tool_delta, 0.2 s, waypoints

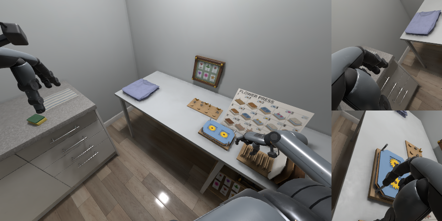R 438 624 367, 1 100 0, -51 0 86, 42, tips 17 7 123, 27 86 125, 6 44 75, -13 40 66. L -317 194 272, 0 100 1, 37 1 -93, 96, tips 17 13 122, 29 -106 123, 6 -107 125, -18 -107 121. Base. Head -22 43. Camera 774, 0 68 73, 100 0 0

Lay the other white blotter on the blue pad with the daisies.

R498503502501500500501t500500500i500500500m500500500r500500499 L503494502499500500500 B496500497
